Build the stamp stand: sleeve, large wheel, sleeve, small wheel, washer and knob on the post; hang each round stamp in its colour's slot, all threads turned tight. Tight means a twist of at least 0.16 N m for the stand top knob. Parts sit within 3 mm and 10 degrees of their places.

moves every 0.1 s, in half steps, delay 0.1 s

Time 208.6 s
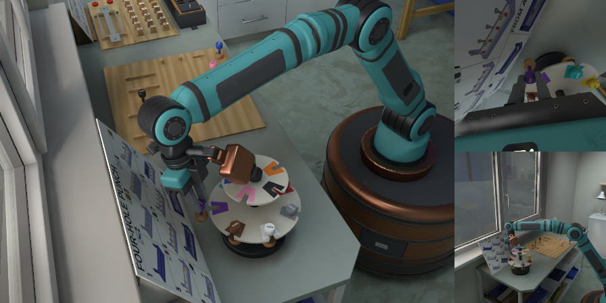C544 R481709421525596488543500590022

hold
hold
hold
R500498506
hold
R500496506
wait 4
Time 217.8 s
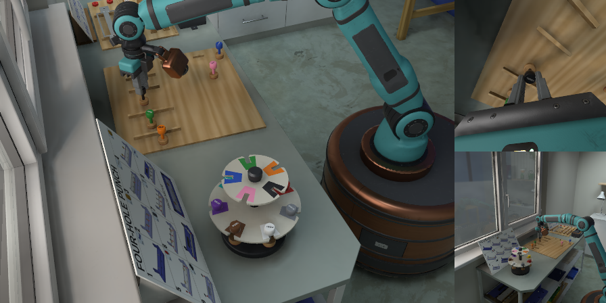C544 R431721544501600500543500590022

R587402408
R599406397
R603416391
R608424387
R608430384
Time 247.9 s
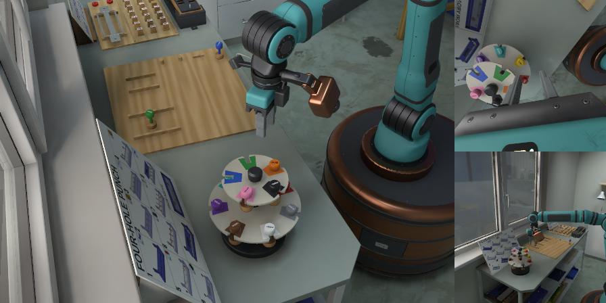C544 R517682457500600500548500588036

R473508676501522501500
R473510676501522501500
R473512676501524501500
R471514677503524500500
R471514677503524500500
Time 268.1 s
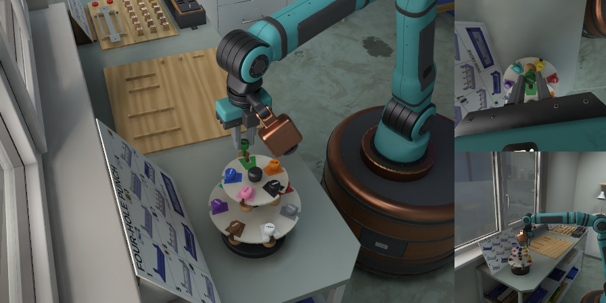C544 R505688447500600500591500541022

R511504461
R511504455
R511502458
R507502475
R505502488
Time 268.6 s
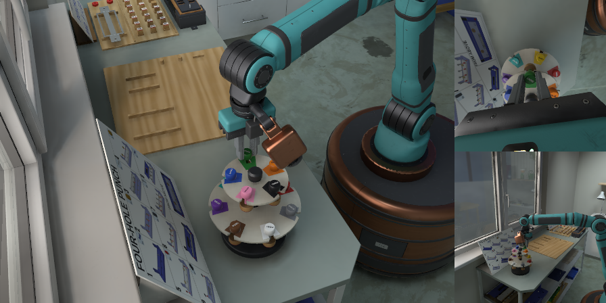C544 R507690439500600500591500541022

R503502497
hold
hold
hold
R501498501500500500515
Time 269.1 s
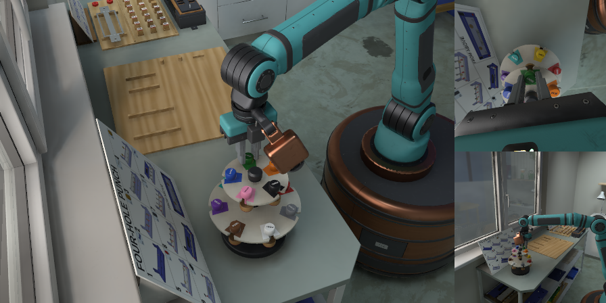C544 R507690438500600500591500541022

hold
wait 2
R500496503
R501492504
R501482504
R503460503
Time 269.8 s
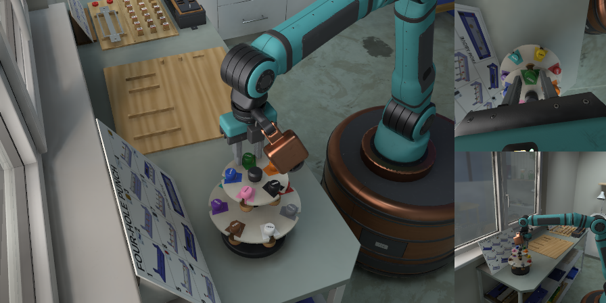C544 R507690438500600500591500541037

R501434501500500500540
R501400501500500500540
R507376502500500500537
R524372500
R548384494
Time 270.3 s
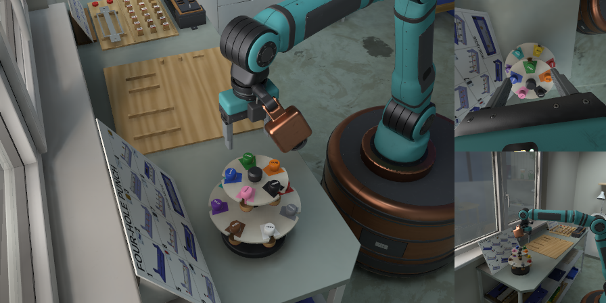C544 R508673437500600500591500541080

R581412489
R607438484
R611462486
R600476488
R573486491
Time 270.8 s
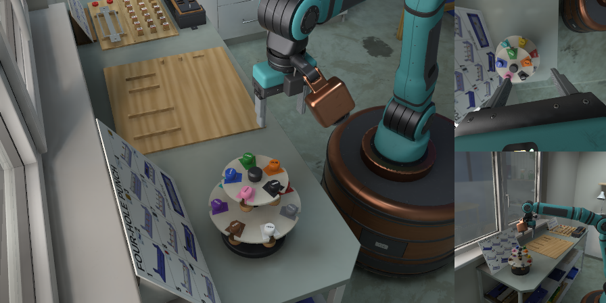C544 R526658435500600500591500542080

R548490494
R530492497
hold
hold
R504498502499500501500
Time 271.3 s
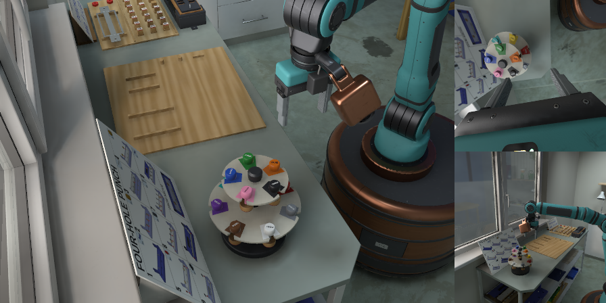C544 R534657433500600500591500541080

hold
hold
hold
hold
hold
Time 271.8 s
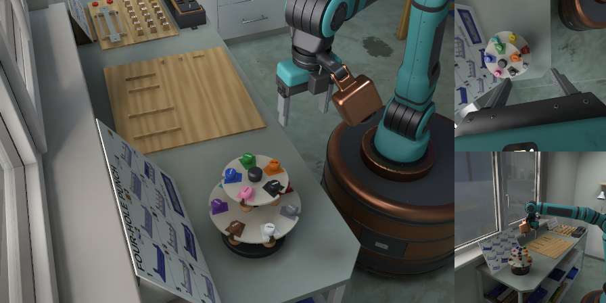C544 R534657433500600500591500541080

hold
hold
hold
hold
hold
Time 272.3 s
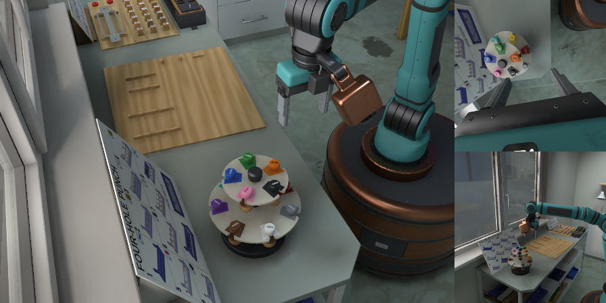C544 R534657433500600500591500541080

done
